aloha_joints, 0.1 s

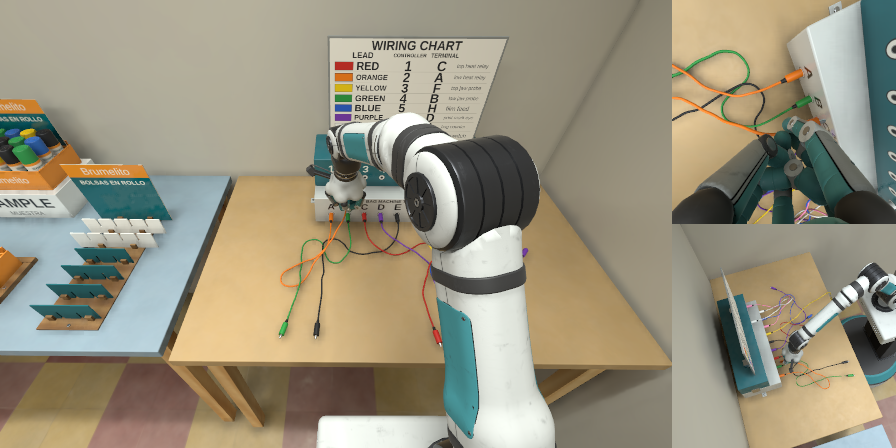R joints -16 30 88 -6 51 98, 676 160 963, 21 -2 -98, 20 -98 6, 16, tips 0 25 106, 12 -6 150, 5 11 150, 5 -9 125, 23 9 79. Torso joints 608. Base. Head 0 45. Camera 24 188 1557, 71 0 -71, 0 -100 0
[-0.284, 0.519, 1.531, -0.101, 0.898, 1.704, 0.10, 0.000, 0.025, 0.106, 0.012, -0.006, 0.150, 0.005, 0.011, 0.150, 0.005, -0.009, 0.125, 0.023, 0.009, 0.079, 0.608, 0.000, 0.000, 0.000, 0.001, 0.785]

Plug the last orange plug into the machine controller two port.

[-0.254, 0.584, 1.393, -0.068, 0.967, 1.565, 0.13, 0.000, 0.027, 0.099, 0.007, 0.003, 0.147, 0.006, 0.003, 0.147, 0.011, -0.016, 0.114, 0.020, 0.007, 0.092, 0.608, 0.000, 0.000, 0.000, 0.001, 0.785]
